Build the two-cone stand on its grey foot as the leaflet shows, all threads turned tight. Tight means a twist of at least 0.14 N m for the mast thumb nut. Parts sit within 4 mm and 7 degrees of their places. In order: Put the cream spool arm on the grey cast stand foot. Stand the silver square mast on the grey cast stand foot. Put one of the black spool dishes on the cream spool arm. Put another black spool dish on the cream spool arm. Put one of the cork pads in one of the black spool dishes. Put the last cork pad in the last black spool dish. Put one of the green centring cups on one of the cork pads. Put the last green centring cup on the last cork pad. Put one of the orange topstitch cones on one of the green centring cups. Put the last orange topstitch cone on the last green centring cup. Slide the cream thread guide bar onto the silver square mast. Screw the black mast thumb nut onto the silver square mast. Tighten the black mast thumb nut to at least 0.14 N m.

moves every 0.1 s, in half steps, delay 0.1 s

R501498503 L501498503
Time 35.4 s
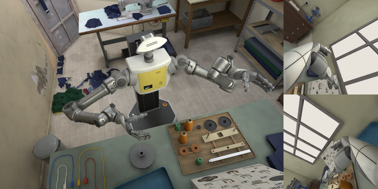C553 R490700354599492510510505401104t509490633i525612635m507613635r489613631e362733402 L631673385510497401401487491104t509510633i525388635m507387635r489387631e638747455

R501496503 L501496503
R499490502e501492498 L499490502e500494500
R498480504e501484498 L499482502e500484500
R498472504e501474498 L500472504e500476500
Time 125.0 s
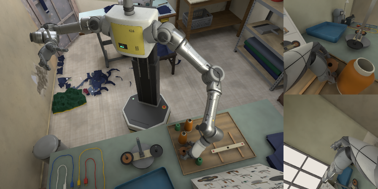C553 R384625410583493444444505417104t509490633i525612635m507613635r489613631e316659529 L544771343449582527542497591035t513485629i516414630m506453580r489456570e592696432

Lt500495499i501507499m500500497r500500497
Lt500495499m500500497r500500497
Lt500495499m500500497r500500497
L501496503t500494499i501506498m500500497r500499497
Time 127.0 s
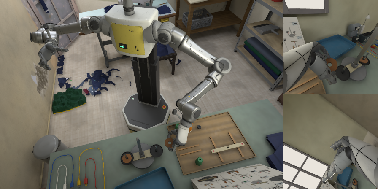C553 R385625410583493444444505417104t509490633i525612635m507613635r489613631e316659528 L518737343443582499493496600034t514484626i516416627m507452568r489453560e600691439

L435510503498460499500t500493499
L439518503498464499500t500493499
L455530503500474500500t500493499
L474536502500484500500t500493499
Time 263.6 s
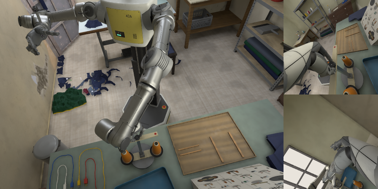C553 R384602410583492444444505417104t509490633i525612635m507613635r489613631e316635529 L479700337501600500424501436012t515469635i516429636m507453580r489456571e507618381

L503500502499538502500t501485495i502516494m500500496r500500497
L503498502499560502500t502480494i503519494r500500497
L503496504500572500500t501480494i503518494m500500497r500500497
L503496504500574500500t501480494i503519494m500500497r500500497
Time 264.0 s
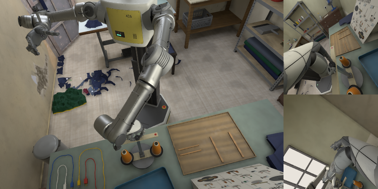C553 R384602410583492444444505417104t509490633i525612635m507613635r489613631e316635529 L479701336500600500410500457010t515469634i516431635m507453577r489456569e508613381

L502496501500570500500t501480494m500500497r500500497e502456505
L503496502500562500500t501480494m500500497r500500497
L503498502500558500500t501483495i503517495m500500497r500499497
L503498502500558500500t500490497i502511497m500500497r500499497
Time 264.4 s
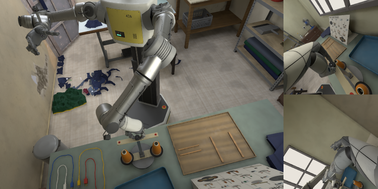C553 R384602410583492444444505417104t509490633i525612635m507613635r489613631e316635529 L479701337500600500400500506010t515468634i516431635m507453573r489456565e510603382

L503496502500558500500t500492498i502508498m500500497r500499497
L503498502500558500500t500491498i502510498m500499497r500499498
L503498502500558500500t500488497i502512497
L503498502500558500500t500486496i502514495m500499498r500498499
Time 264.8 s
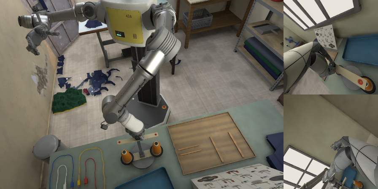C553 R384602410583492444444505417104t509490633i525612635m507613635r489613631e316635529 L478701337501600500411500546011t515469634i517430635m507453569r489455561e514597383

L503498502499558502500t500484496i502516495m500499499
L503498504499554502500t500484495i502516495
L504498505500534500500t501482494i503517494
Lt500482494i503519493
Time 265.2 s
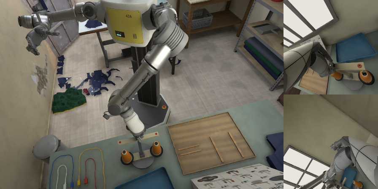C553 R384602410583492444444505417104t509490633i525612635m507613635r489613631e316635529 L478701337501600500437500578009t516467634i516431635m507451567r489453560e521592384

Lt500482494
Lt500483494
Lt500483494i503517494
L508496502t500483494
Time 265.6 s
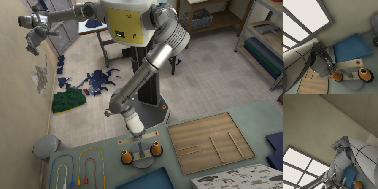C553 R384602410583492444444505417104t509490633i525612635m507613635r489613631e316635529 L478701337501600500442500581008t516467633i517433635m507451567r489453560e521591384

Lt500483494
Lt500482494
L503498502500500500500t500482495
Lt500482495
Lt500483494
Lt500483494
L503498502500500500500t500483494
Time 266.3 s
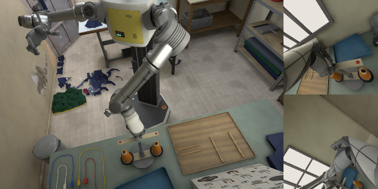C553 R384602410583492444444505417104t509490633i525612635m507613635r489613631e316635529 L478701337501600500442500582008t516466634i517433635m507451567r489453560e521592384

L503498502t500483494
Lt500483495
Lt500483495
L503498502t500483495
Lt500483494
Lt500483494
Lt500483494
Lt500484495
Lt499491497i501510497
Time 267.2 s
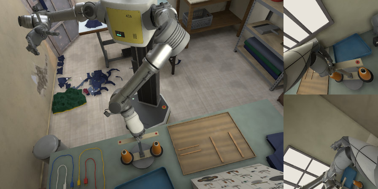C553 R384602410583492444444505417104t509490633i525612635m507613635r489613631e316635529 L478701337501600500442500582008t516467633i517433635m507451567r489453560e521592384

Lt500499500i500501500
Lt500501500i500499500
hold
Li500500499
Lt500500499i500499500
Lt499504500i500496500
Lt499507500i500494500m500501505r500502505
Lt499507501m500502508r500503507
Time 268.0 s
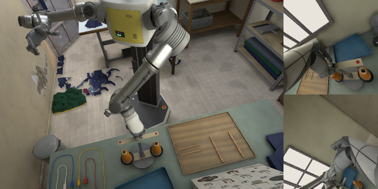C553 R384602410583492444444505417104t509490633i525612635m507613635r489613631e316635529 L478701337501600500442500582014t515470633i517428635m507451568r489453560e521592384

Lt500503501i500497501m500501509r500503507
Lm500500507r500501506
hold
Lr500500503
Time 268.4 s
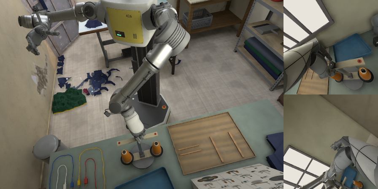C553 R384602410583492444444505417104t509490633i525612635m507613635r489613631e316635529 L478701337501600500442500582020t514475634i517424636m507453578r489456569e521592384

Lm500500502
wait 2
L506498501500498500500t500502500i500499500
L508498502499494502500
L508498502499490502500
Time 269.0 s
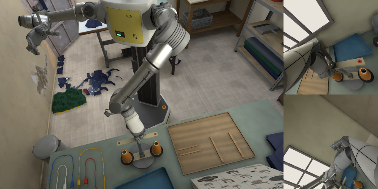C553 R384602410583492444444505417104t509490633i525612635m507613635r489613631e316635529 L478701337501600500441500581021t514475634i517423636m507453580r489457571e521592384

L504498500500488500500
L502498501500482500500i499500500
L501498503500474500500
L503500502500460500500
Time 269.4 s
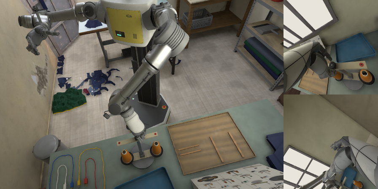C553 R384602410583492444444505417104t509490633i525612635m507613635r489613631e316635529 L478700337501600500433500574022t514476634i516423636m507453580r489457571e520592384

L503500502500448500500
L503500502500440500500
L502498501500444500500
L503498502500464500500
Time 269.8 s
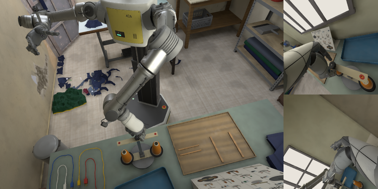C553 R384602410583492444444505417104t509490633i525612635m507613635r489613631e316635529 L478700337500600500410500544022t514476634i516423636m507453580r489457571e515597383

L503498502
hold
hold
hold
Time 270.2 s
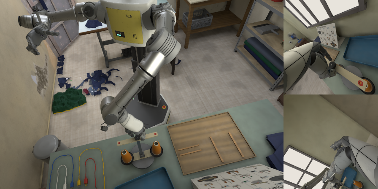C553 R384602410583492444444505417104t509490633i525612635m507613635r489613631e316635529 L478700337500600500406500534022t514476634i516423636m507453580r489457571e514599383

Lt500498500i500503500
L502500501500502500500t501494500i500507500
L502500501500504500500t501491500i500510500
L503498504500504500500t502490500i501508500
L503498502500508500500
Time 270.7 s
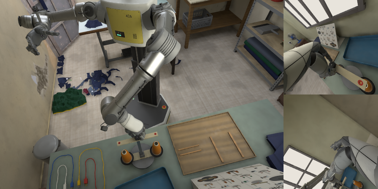C553 R384602410583492444444505417104t509490633i525612635m507613635r489613631e316635529 L478701337501600500407501536014t515471634i516429636m507453580r489457571e514599383

L503498502499512502500t500494498i501510497m500500499r500500499
L503498502499526502500t501487496i503518494m500500496r500500497
L503498502500538500500t502481493i504523491
L502498501500544500500t502479493i504521492m500500496r500500497
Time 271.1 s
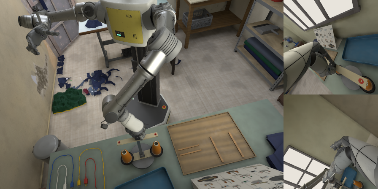C553 R384602410583492444444505417104t509490633i525612635m507613635r489613631e316635529 L478701337500600500411500545011t515470635i516431636m507453579r489456570e515598383

L503498504500544500500t502478493i503522492m500500497r500500497
L503496504500546500500t502479493m500500497r500500497e518480505
L502496501500544500500t502479493m500500497r500500497
L503496502500528500500t502479493m500500497r500499497
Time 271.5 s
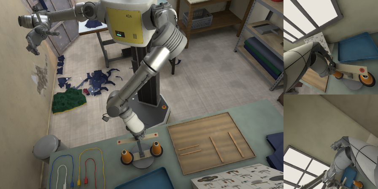C553 R384602410583492444444505417104t509490633i525612635m507613635r489613631e316635529 L478701337501600500429500571010t515469634i516431636m507453574r489456566e519594384

Lt502479493m500500497r500499497
Lt502479494m500500497r500499497
Lt502479494i504523492m500500497
Lt502479494m500499497r500499498
